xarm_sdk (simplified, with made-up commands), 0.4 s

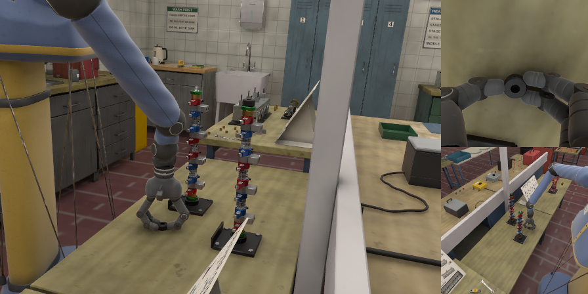R 509 -485 4, 0 0 -100, -100 9 0, 23, tips 0 -24 158, 15 21 160, -15 20 159. Base. Camera 650 -1614 602, 2 96 -28, 100 -1 6
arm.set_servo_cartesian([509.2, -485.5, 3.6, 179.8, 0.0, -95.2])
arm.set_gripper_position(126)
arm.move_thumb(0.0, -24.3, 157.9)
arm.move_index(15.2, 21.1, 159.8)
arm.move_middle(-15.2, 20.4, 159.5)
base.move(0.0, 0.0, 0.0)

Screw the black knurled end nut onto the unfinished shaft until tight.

arm.set_servo_cartesian([508.0, -481.5, 70.1, 179.8, 0.1, -83.7])
arm.set_gripper_position(42)
arm.move_thumb(0.0, -20.3, 156.9)
arm.move_index(15.2, 17.3, 158.4)
arm.move_middle(-15.2, 17.3, 159.5)
